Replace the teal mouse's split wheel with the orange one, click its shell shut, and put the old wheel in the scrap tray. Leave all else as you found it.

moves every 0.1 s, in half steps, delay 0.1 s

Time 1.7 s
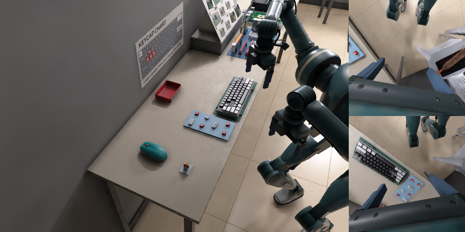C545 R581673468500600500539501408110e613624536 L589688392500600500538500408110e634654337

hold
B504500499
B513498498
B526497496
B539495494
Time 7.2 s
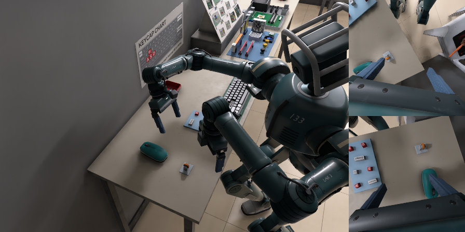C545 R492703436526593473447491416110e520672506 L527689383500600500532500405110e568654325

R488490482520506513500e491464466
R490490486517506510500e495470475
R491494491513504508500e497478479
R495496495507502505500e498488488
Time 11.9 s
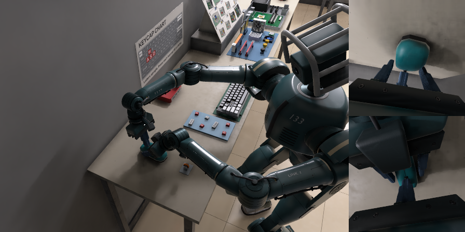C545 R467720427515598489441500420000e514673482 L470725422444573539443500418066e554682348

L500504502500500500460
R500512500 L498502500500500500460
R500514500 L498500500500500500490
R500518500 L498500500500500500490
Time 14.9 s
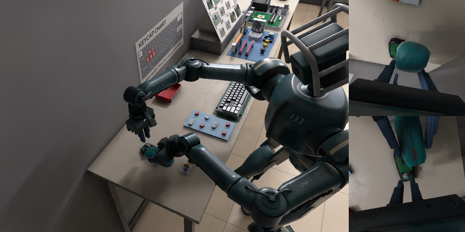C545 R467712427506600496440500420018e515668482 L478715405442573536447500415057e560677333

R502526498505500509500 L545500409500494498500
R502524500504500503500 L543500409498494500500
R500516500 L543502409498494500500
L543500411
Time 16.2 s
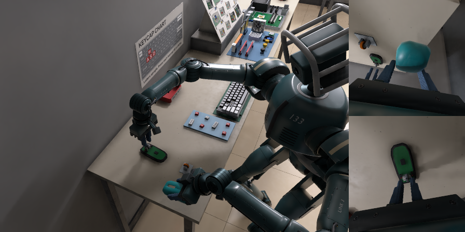C545 R467718426500600500440500420018e515669483 L496715368439573531454500411057e587677303

R502518498500496500500
R502518498
R500514500e501500504
R500510500
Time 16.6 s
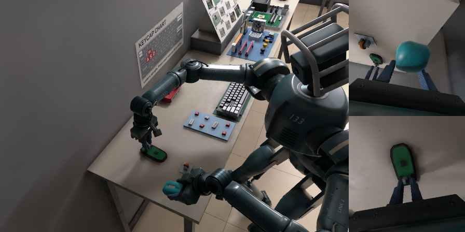C545 R467721426500600500442500419018e514671483 L496715368439573531454500411057e587677303

hold
R500502500
R500500500500500500482
hold
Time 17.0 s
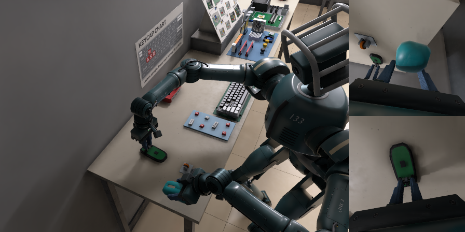C545 R467722426500600500442500419018e514671483 L496715368439573531454500411057e587677303

R500502500
hold
hold
hold
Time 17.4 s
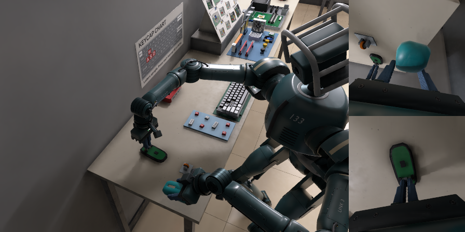C545 R467722426500600500442500419006e514671483 L496715368439573531454500411057e587677303

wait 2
R500496500
R500490500
R500480502
R501470508
R507464525
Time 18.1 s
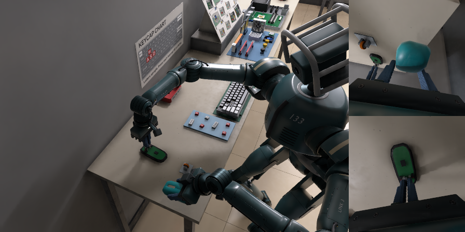C545 R467719427500600500442500419006e515670484 L496715368439573531454500411057e587677303

R512462546500498500500
R516468571
R522478590502498502500
R524490600502496502500
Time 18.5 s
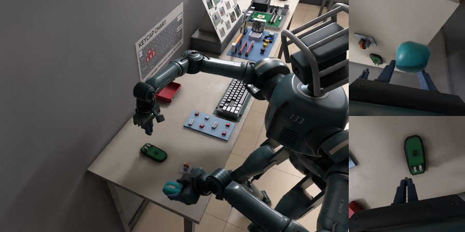C545 R470712439499600500442500418006e516667493 L496715368439573532454500411057e587677303

R524498604502494502500
R524502604502494502500
R524504604504494503500
R524502604504496503500
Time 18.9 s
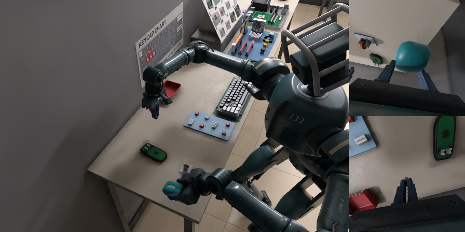C545 R476711461496600501446499416006e524668515 L496715368439573532454500411057e587677303

R524502604502496502500
R526502605502494502500
R526504605504494503500
R524502604504496503500
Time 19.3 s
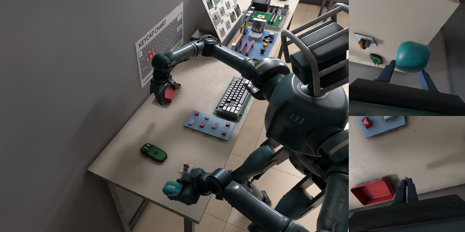C545 R482712484494600502450499414006e537670532 L496715368439573532454500411057e587677303

R524502604504496503500
R524502600502494502500
R522502592502496502500
R515502569502498500500
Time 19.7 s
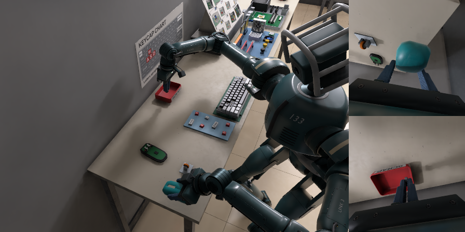C545 R488712507491600504453499412006e552673544 L496715368439573532454500411057e587677303

R510500544502498500500
R505500521 L500500500
hold
hold
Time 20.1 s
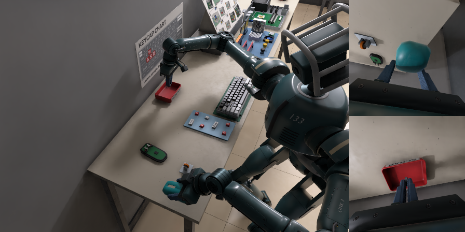C545 R490713515491599505454500411006e559674547 L496715368439573531454500411057e587677303

hold
R500508500
R500520500
R500534500
R500542500
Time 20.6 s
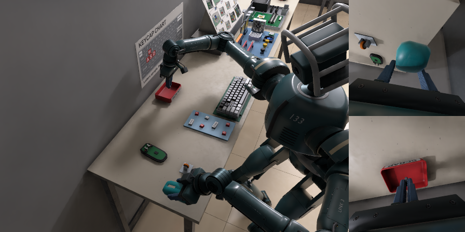C545 R490716515491599505454500411006e559674547 L496715368439573531454500411057e587677303

R500540500
R500532500
R500518500
R500510500500500500515
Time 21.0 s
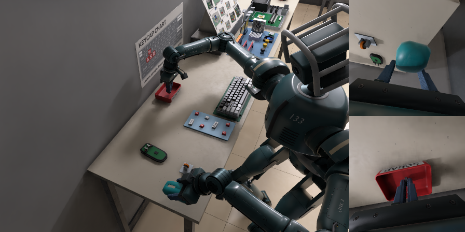C545 R490724515491599505454500411006e560675548 L496715368439573531454500411057e587677303

R500504498500500500514
hold
R500500500
hold
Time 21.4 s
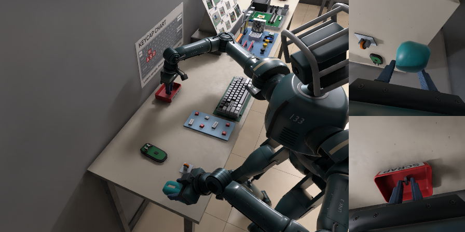C545 R490724515491599505454500411020e560675548 L496715368439573531454500411057e587677303

hold
hold
R500490500
R500478500
R501462494
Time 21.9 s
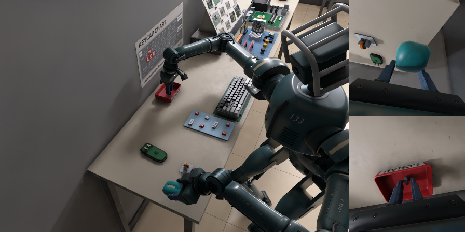C545 R490724515491599505454500411020e560675548 L496715368439573531454500411057e587677303

R502452486
R507454467
R510460443
R513474421e464486481 Le498500500
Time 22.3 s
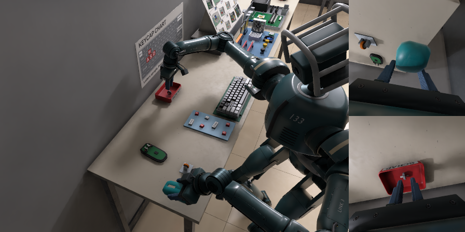C545 R491713510491599505454500411020e556674546 L496715368439573531454500411057e587677303

R515488407498500498500e459486474
R516498401e454486469
R516502399499500496500
R518502400
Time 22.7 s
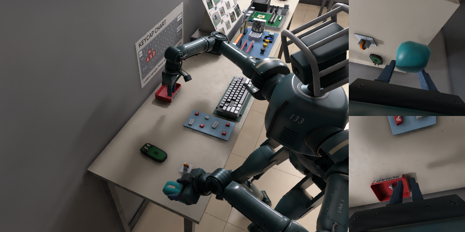C545 R493711492492600504454500411020e549672541 L496715368440573531454500411057e587678303

R518502400498498498500
R518502400496498497500
R518502398
R516502399498500498500e448482436
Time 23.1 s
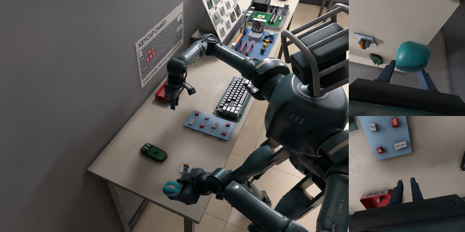C545 R497711469494600503454500411020e536669531 L496715368439573531454500411057e587678303

R516502399498500498500
R518502400497500495500
R518502400
R516502399498500498500
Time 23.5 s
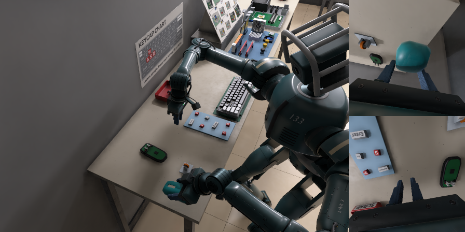C545 R501712444497600502454500411020e523666511 L496715368439573531454500411057e587678303

R516502399498500498500
R518502400496500497500
R518502401e480490412
R515506405498500498500e486490413
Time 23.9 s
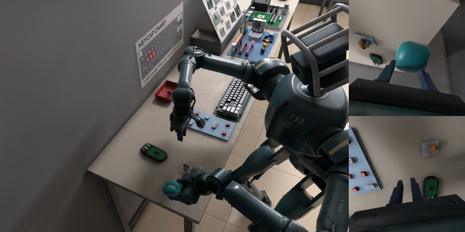C545 R504712425498600501454500411020e517665497 L496715368439573531454500411057e587678303

R514510413 Le500494500
R512518429
R510522445
R507522463498500500500
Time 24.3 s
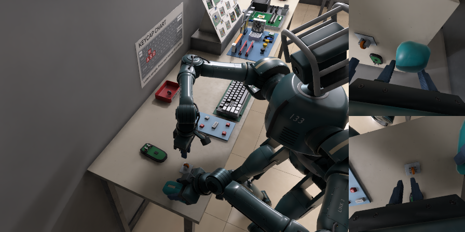C545 R507714406500600501454500411020e515664479 L496715368439573531454500411057e587677303

R503514478
R501506490
hold
hold
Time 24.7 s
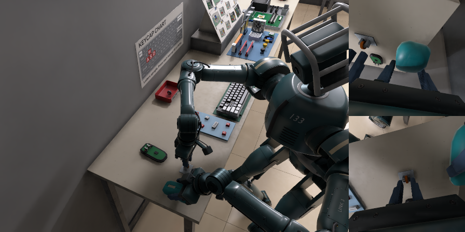C545 R508717400500600500454500411020e515666474 L496715368439573531454500411057e587677303

hold
R498502502
R497506504500502500500
R497510506500504500500
R495512505500504500500
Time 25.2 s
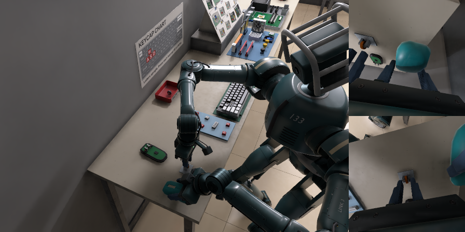C545 R507718400500600500454500411020e515666474 L496715368439573531454500411057e587677303

R495514505500504500500
R497516504
R500514500
R500510500
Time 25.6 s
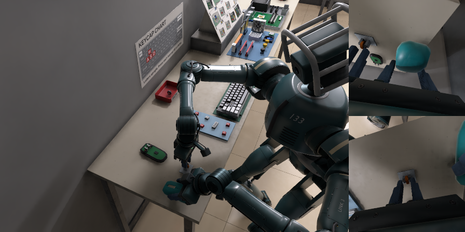C545 R507721401500600500451500413020e514668475 L496715368439573531454500411057e587677303

R500506500
hold
hold
R500500500500500500480
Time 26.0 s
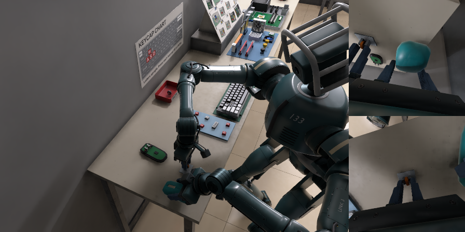C545 R507723401500600500451500413020e514668475 L496715368439573531454500411057e587677303

hold
R500502500
hold
hold
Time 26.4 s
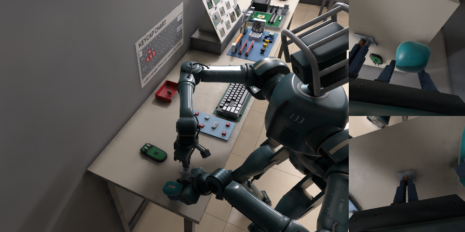C545 R507723401500600500451500413007e514668475 L496715368439573531454500411057e587677303

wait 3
R500496500
R500490500
R498480500
R494472503
R480466513
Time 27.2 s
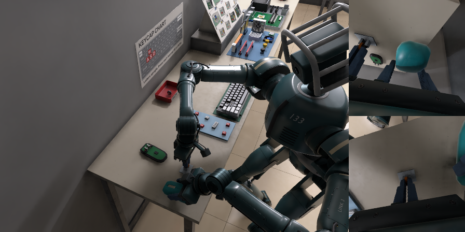C545 R506721401500600500451500413006e514667475 L496715368439573531454500411057e587677303

R462466525500502500500
R440476536500504498500
R423486548500506498500
R412494552500508500500
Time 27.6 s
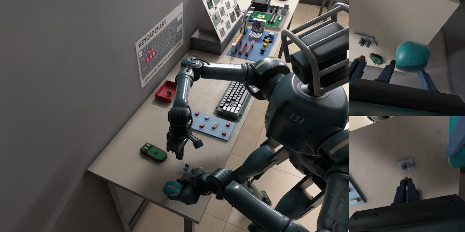C545 R496714408501600500450500414006e515665480 L496715368439573531454500411057e587677303

R412500554502510502500
R416504553502510502500
R418508549500508500500
R434514539500506500500
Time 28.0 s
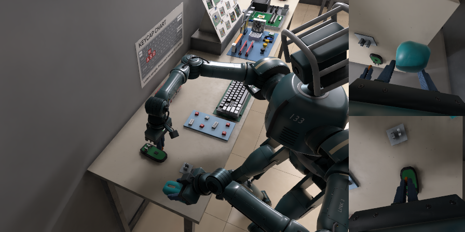C545 R479713418500600500444500417006e515666483 L496715368439573531454500411057e587677303

R451518530
R469516520
R483512510
R494506503
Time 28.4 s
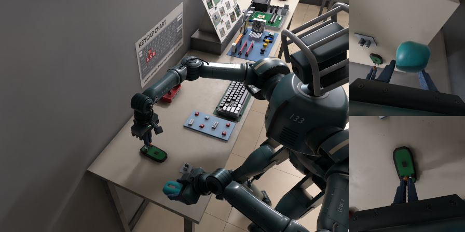C545 R468717426501600500442500419006e515668483 L496715368439573531454500411057e587677303

R498502500
hold
hold
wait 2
R502500498
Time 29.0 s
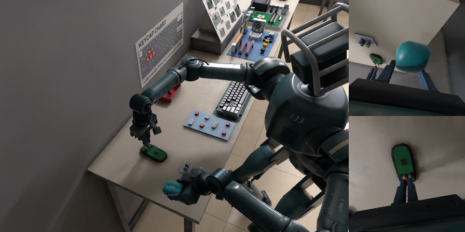C545 R467718426500600500442500418006e515668483 L496715368439573531454500411057e587677303

hold
hold
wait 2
R500504500
R500508500
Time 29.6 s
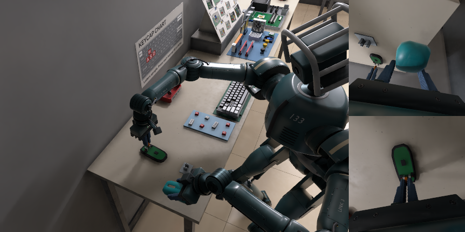C545 R467718426500600500442500418006e515668483 L496715368439573531454500411057e587677303

R498512502
R498514502
R500514500
R502510500
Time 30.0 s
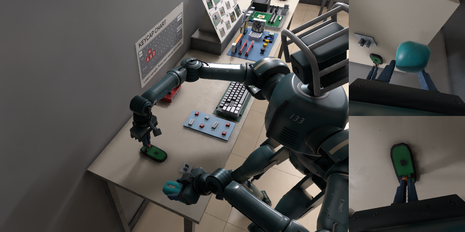C545 R467720426500600500442500418006e515669483 L496715368439573531454500411057e587677303

R500506500500500500515
R500504500500500500510
hold
hold
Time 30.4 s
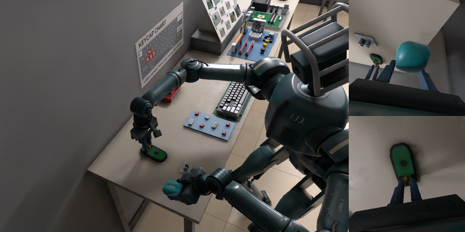C545 R467722426500600500442500418016e514670483 L496715368439573531454500411057e587677303

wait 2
R500496500
R500488500 L500500502
R503476506498500500500 L497500510
R506468517498500498500 L491500521498502500500
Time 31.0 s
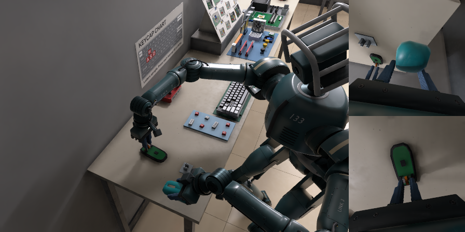C545 R467720426500600500442500418016e514669483 L496715368439573532454500411057e587677303

R513460538497500494500 L480502540
R519454553493500491500 L472502555500504500500
R523452566491500489500 L468502568
R526452572492500487500 L466502574500504500500
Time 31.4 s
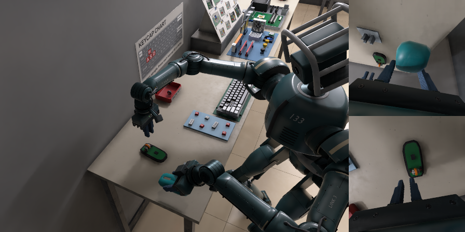C545 R472709437506600495442499418016e517666495 L490715380441573533452500412057e577677311

R526454572492500487500 L465502576500506500500
R523458564493500489500 L465502576500506500500
R518470547495500491500 L465502576502504502500
R512480528497500494500 L465502576502504502500
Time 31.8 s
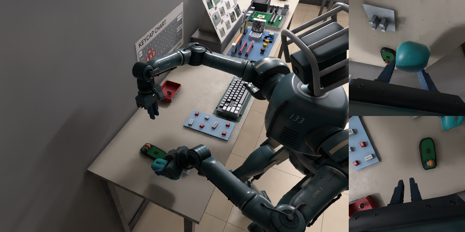C545 R476701450513599490442499419016e520665505 L483716395442574535449500414057e568677320

R506492513 L465502576500506500500
R501498504 L465502576500506500500
L468502572500504500500
L471502565500504500500
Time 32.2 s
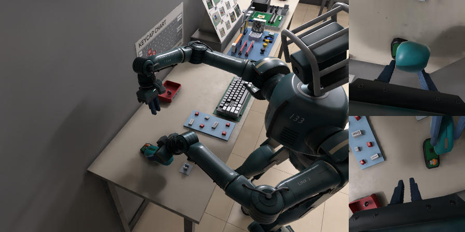C545 R478699453515598489442500418016e521664508 L475717414443574537445500416057e557678339

L477500547
L486500530502502502500
L494500513
hold
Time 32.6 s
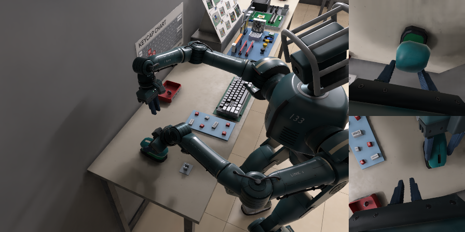C545 R478699453515598489442500418016e521664508 L471717421443573539444500417057e554678347

hold
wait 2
L498504502
L496512501
L495520503
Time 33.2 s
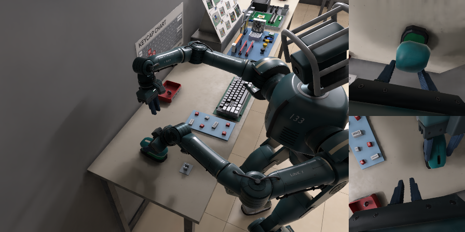C545 R478699453515598489442500418016e521664508 L471717421443573539444500417057e554678347

L494524503
L495524503500502500500
L498520502
L500516500
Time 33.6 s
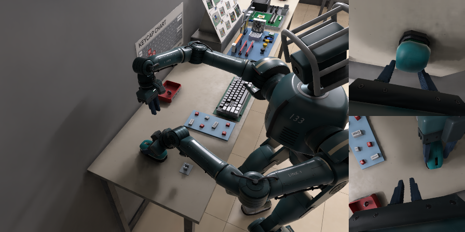C545 R478699453515598489442500418016e521664508 L470723422444573539443500418057e554682348

L500514500
L500514500
L500514502
L500512502
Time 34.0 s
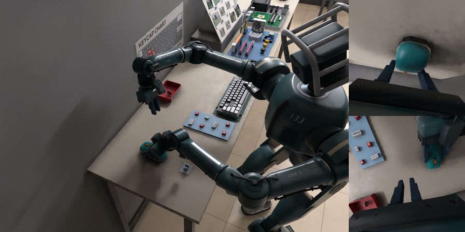C545 R478699453515598489442500418016e521664508 L470725422444573539443500418057e554683348

L500512500
L500512500498500498500
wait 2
L500508500
L500502500
L500496500
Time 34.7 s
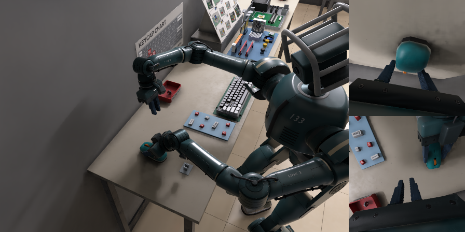C545 R478699453515598489442500418016e521664508 L470725422444573539443500418057e554683349

L500492500
L500490500
hold
hold
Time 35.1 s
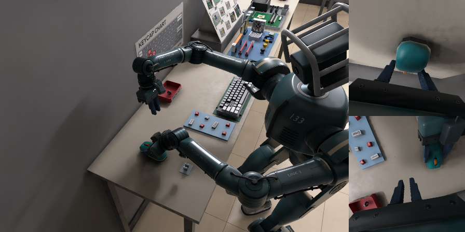C545 R478699453515598489442500419016e521664508 L469724422444573539443500418057e554682349

hold
L500502500
L500504500
L502506500
L502506500502500502519
hold
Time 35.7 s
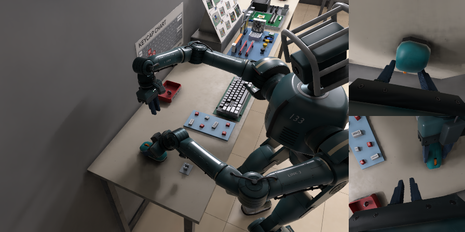C545 R477699453515598489442500418016e521664508 L470725422444573539443500418057e554683348

hold
hold
hold
hold
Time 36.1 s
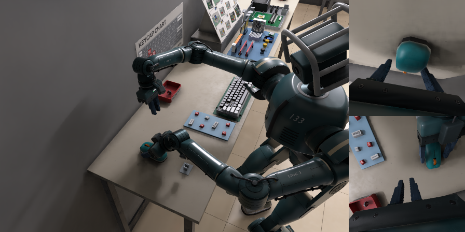C545 R478699453515598489442500418016e521664508 L470725422443572539443500418076e554683348

hold
L500494498
L502488498
L506476497
L509462495
L511446491
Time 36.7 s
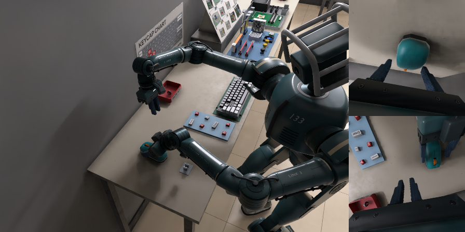C545 R477699453515598489442500418016e521664508 L471721421443572539443500418076e554680346

L514436490
L514432490
L514436490
L511452493
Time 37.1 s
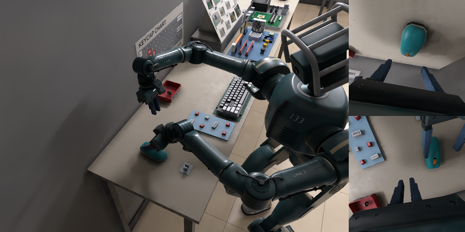C545 R478699453515598489442500418016e521664508 L473709419443572539443500418076e555674344

L506470497
L502486498
hold
hold
